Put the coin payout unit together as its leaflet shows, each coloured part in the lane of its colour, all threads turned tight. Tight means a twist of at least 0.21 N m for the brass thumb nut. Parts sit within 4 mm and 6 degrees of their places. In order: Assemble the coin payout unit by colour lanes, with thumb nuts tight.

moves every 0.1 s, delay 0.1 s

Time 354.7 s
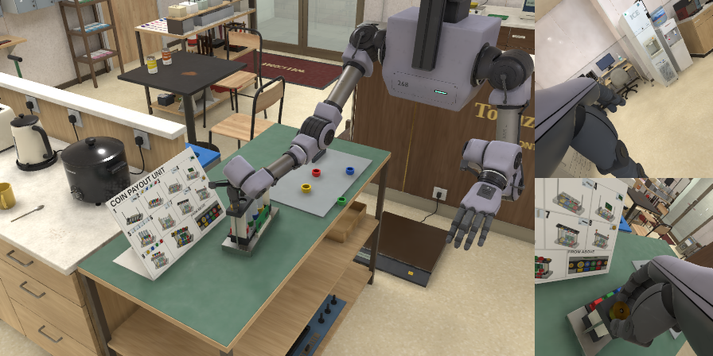C532 R465721570500600500488500599020t515529624i522565625m505563625r488542556l472539552e533668594 L610680477476594476557533575096t515512623i526395624m505394625r484394622l460398603e673696555

R499500500500501500500t499500500i500499500m500499500
R499500500500489500500t500499500i500501500m500501500
R500501500500474500500
R500501500500459500500t501500500i500501500m500501500
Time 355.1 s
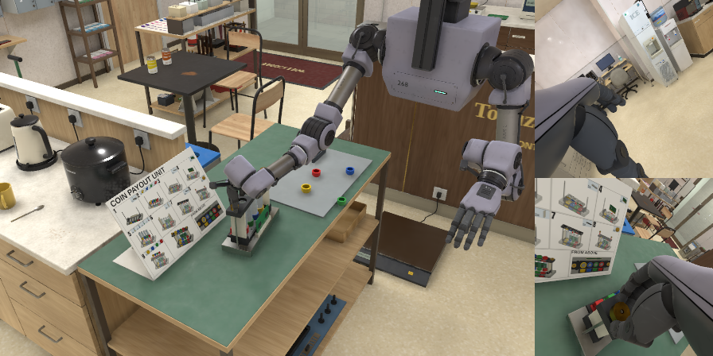C532 R464721570500600500478500598024t514527624i522566625m505564625r488542556l472539552e533669594 L610680477476594476557533575096t515512623i526395624m505394625r484394622l460398603e672696555

R500501500500449500500t500499500i500502500
R501501500500443500500t500496500i500505500m500505500r500500501
R501500500500441500500t500495500m500509499r500499505l500499504
R500500501500441501500m500507499r500499505
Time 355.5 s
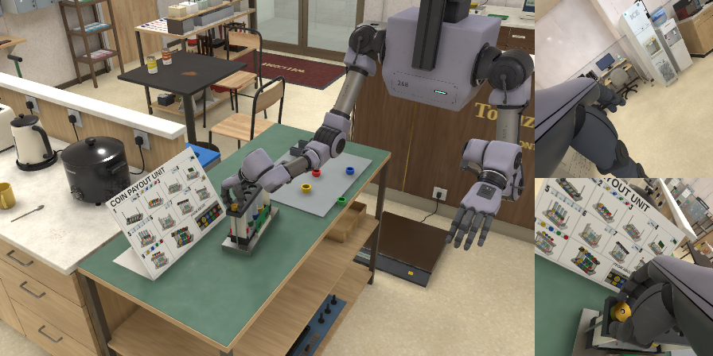C532 R464721570501600500420501559030t515524624i523570625m505568625r488542556l472539552e544683606 L610680477476594476557533575096t515512623i526395624m505394625r484394622l460398603e673696555

R500500501499442501500m500503500r500499505l500499505
R500500501499443500500r500499505l500499504
R500500500499441500500r500499505l500499503
R500500500499441500500m500499500
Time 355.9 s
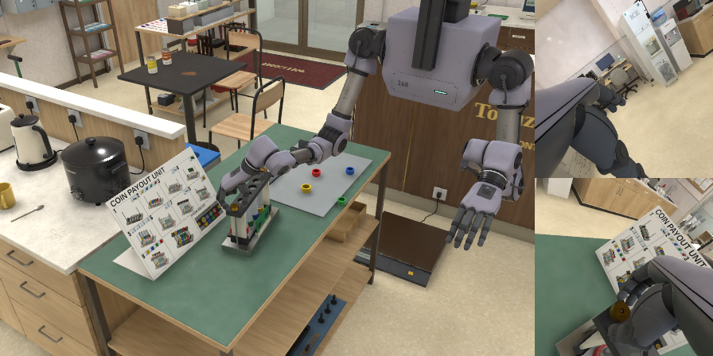C532 R464721570500600501402500482036t515521624i523571625m505573625r489540564l473538558e549691624 L610680477476594476557533575096t515512623i526395624m505394625r484394622l460398603e673696555

R500500500499442500500l500500501
R500499499499443499500
R500499500499443498500
R500499500499444498500i500501500
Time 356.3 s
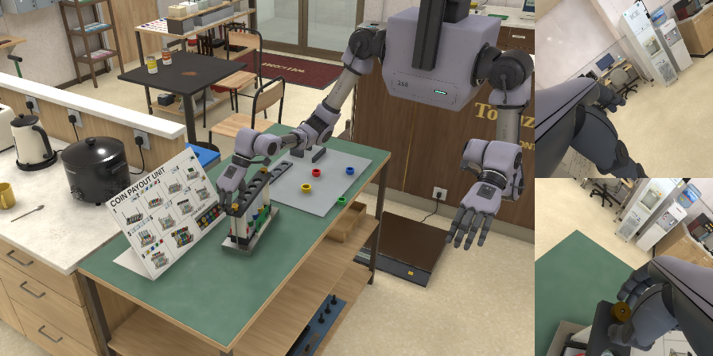C532 R465721570499600502438501421036t515521624i523571625m505572625r489540566l473538559e538689641 L610680477476594476557533575096t515512623i526395624m505394625r484394622l460398603e673696555

R499500501499442499500
R499499500499443498500
R499499499499443498500
R499499499499442498500
